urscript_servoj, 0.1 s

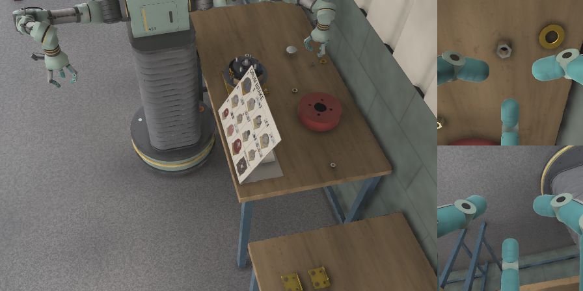R joints 132 75 -109 106 -126 138 29, 379 -449 272, 0 0 -100, -64 77 0, 50, tips 0 -33 147, 29 16 147, -29 17 147. L joints 115 95 -114 63 -127 109 49, 262 754 86, 0 -1 -100, -45 90 -1, 42, tips 0 30 133, 25 -14 132, -25 -14 132. Torso joints 336. Base. Camera 1788 -127 1518, -59 14 -80, 24 97 0
servoj([2.3047, 1.3060, -1.9011, 1.8420, -2.2063, 2.4102, 0.5038]) # right
rq_move(165) # right
set_thumb([0.000, -0.033, 0.147]) # right
set_index([0.029, 0.016, 0.147]) # right
set_middle([-0.029, 0.017, 0.147]) # right
servoj([2.0087, 1.6616, -1.9935, 1.0944, -2.2171, 1.9087, 0.8587]) # left
rq_move(179) # left
set_thumb([0.000, 0.030, 0.133]) # left
set_index([0.025, -0.014, 0.132]) # left
set_middle([-0.025, -0.014, 0.132]) # left
set_torso([0.336])
set_base([0.000, 0.000, 0.0000])

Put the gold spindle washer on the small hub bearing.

set_index([0.028, 0.017, 0.147]) # right
set_middle([-0.028, 0.017, 0.147]) # right
servoj([1.9071, 1.5246, -2.1162, 0.7228, -1.9333, 1.7431, 0.9915]) # left
rq_move(176) # left
set_index([0.026, -0.015, 0.132]) # left
set_middle([-0.026, -0.015, 0.133]) # left
set_base([0.000, 0.000, 0.0001])
